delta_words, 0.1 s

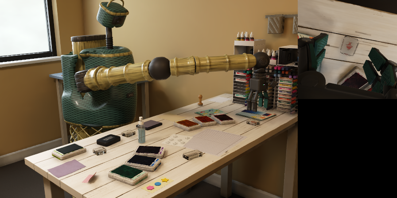R 529 448 1575, 0 100 0, -78 0 -62, 85. Base. Camera 542, -1 24 97, 100 3 0

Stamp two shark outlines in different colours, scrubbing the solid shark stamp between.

R left 7 down 18 away 2 tipaway 0 close 21 B500500500
